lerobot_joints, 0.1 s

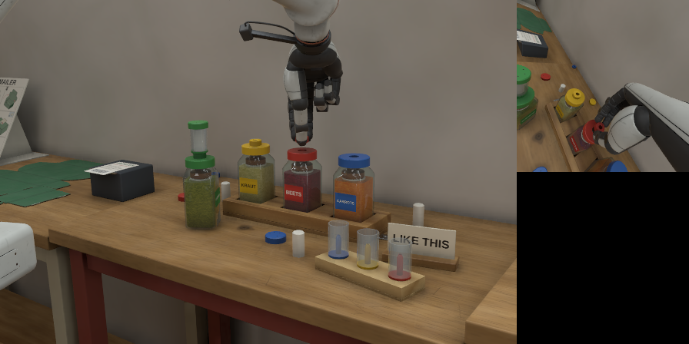R joints 53 34 78 24 67 -104, 570 -455 185, 3 1 -100, 98 20 3, 17, tips 21 46 176, 33 84 178, 9 86 178, -14 61 80, -31 59 72. Torso joints 517. Base. Camera -568 -695 393, 93 27 -24, 27 -96 -3
{"j1.pos": 53.4, "j2.pos": 34.0, "j3.pos": 78.0, "j4.pos": 24.2, "j5.pos": 67.1, "j6.pos": -103.5, "grip.pos": 13, "thumb_x.pos": 21.4, "thumb_y.pos": 46.5, "thumb_z.pos": 176.2, "index_x.pos": 33.4, "index_y.pos": 84.2, "index_z.pos": 178.2, "middle_x.pos": 9.1, "middle_y.pos": 85.7, "middle_z.pos": 178.1, "ring_x.pos": -14.1, "ring_y.pos": 61.1, "ring_z.pos": 79.7, "little_x.pos": -30.9, "little_y.pos": 59.2, "little_z.pos": 72.3, "t1.pos": 517.5, "forward.pos": 0.0, "left.pos": 0.0, "turn_left.pos": 0.0}

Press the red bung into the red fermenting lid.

{"j1.pos": 53.5, "j2.pos": 34.7, "j3.pos": 77.9, "j4.pos": 24.6, "j5.pos": 67.4, "j6.pos": -105.1, "grip.pos": 2, "thumb_x.pos": 22.3, "thumb_y.pos": 54.3, "thumb_z.pos": 174.3, "index_x.pos": 32.7, "index_y.pos": 80.6, "index_z.pos": 177.1, "middle_x.pos": 8.9, "middle_y.pos": 81.1, "middle_z.pos": 176.4, "ring_x.pos": -14.4, "ring_y.pos": 60.8, "ring_z.pos": 80.2, "little_x.pos": -30.3, "little_y.pos": 59.2, "little_z.pos": 72.1, "t1.pos": 517.5, "forward.pos": -0.1, "left.pos": 0.0, "turn_left.pos": 0.0}
